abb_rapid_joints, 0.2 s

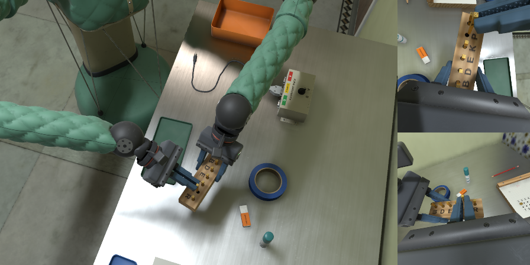R joints 112 47 -115 106 -121 27 -129, 916 -136 180, 71 48 -52, 56 -83 0, 5. L joints 91 26 -85 89 91 -65 -2, 892 -68 122, 22 -44 -87, -90 -44 0, 52. Torso joints 532. Camera 1224 -324 1194, -37 25 -89, 52 85 1
T_ROB_R: MoveAbsJ [111.9,46.6,-114.9,105.9,-120.9,26.8,-129.4], vmax, fine, tool0;
T_ROB_R: g_MoveTo 5.4;
T_ROB_L: MoveAbsJ [90.6,26.4,-85.3,88.9,90.6,-64.9,-1.9], vmax, fine, tool0;
T_ROB_L: g_MoveTo 51.8;
Set_torso [531.8];

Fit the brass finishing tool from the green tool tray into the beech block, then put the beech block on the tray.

T_ROB_R: MoveAbsJ [111.3,46.5,-114.7,105.7,-121.7,26.8,-128.9], vmax, fine, tool0;
T_ROB_R: g_MoveTo 0.0;
T_ROB_L: MoveAbsJ [90.6,26.5,-85.3,89.0,90.6,-64.8,-1.8], vmax, fine, tool0;
T_ROB_L: g_MoveTo 38.0;
